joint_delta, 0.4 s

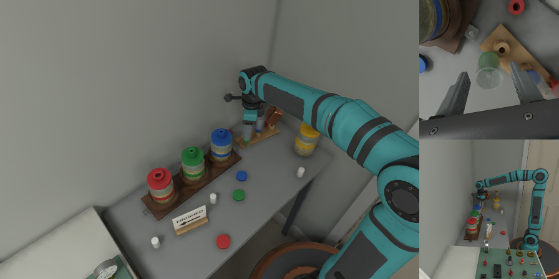R joints 25 -2 110 0 72 120, 569 -234 884, 0 0 -100, 58 -82 0, 55. Camera 194 389 1595, 46 -50 -73, -75 -67 -2

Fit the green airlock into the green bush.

R500503509500489500460
